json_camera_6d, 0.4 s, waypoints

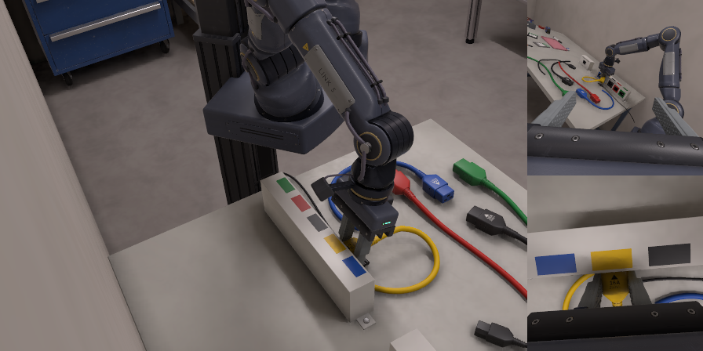R 147 128 991, -13 81 56, -45 -56 70, 33. L 415 -445 1232, -45 68 -58, -87 -48 11, 110. Camera 807, -11 -74 -66
{"right": {"position": [0.147, 0.128, 0.991], "rotation": [-0.883, 0.163, -0.440, -0.451, -0.556, 0.698], "gripper": 0.033}, "left": {"position": [0.415, -0.445, 1.232], "rotation": [0.203, -0.559, -0.804, -0.871, -0.479, 0.113], "gripper": 0.110}}

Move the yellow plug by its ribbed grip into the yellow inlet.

{"right": {"position": [0.152, 0.125, 0.993], "rotation": [-0.883, 0.164, -0.441, -0.451, -0.557, 0.697], "gripper": 0.058}, "left": {"position": [0.415, -0.444, 1.232], "rotation": [0.204, -0.560, -0.803, -0.870, -0.481, 0.114], "gripper": 0.110}}
